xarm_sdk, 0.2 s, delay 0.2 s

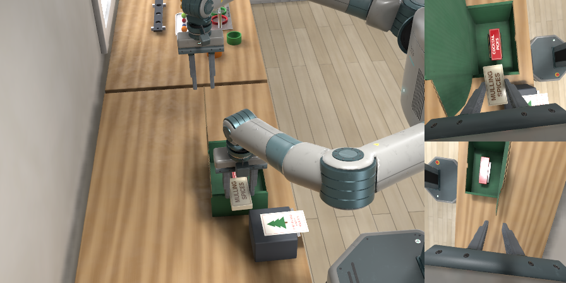R 688 -199 237, 0 0 -100, 100 0 0, 40. L 612 144 117, 2 -20 -98, -100 -6 -1, 54. Base. Camera 691 1302 1227, -1 -78 -63, -100 5 -5
right.set_servo_cartesian([687.9, -199.2, 236.7, -179.8, 0.1, 89.8])
right.set_gripper_position(264)
left.set_servo_cartesian([612.5, 143.5, 117.2, -179.6, -11.6, -86.7])
left.set_gripper_position(357)
base.move(0.0, 0.0, 0.0)

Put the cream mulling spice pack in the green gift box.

right.set_servo_cartesian([688.0, -199.7, 236.7, -179.8, 0.1, 89.8])
left.set_servo_cartesian([596.5, 27.7, 118.8, -180.0, -12.0, -90.1])
left.set_gripper_position(338)
base.move(-0.2, 0.2, 0.0)
